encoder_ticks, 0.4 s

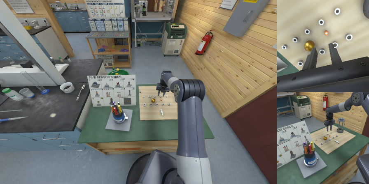R joints -31 64 49 0 68 12, 584 316 114, 0 -1 -100, 33 -94 0, 33. Torso joints 551. Base. Head 33 49. Camera 8 197 774, 56 36 -75, 54 -84 0
1694,2772,2604,2046,2818,2181,33,551,0,0,2048,2421,2600

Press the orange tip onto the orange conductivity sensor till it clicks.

1716,2862,2556,2044,2774,2160,33,551,0,0,2048,2419,2600
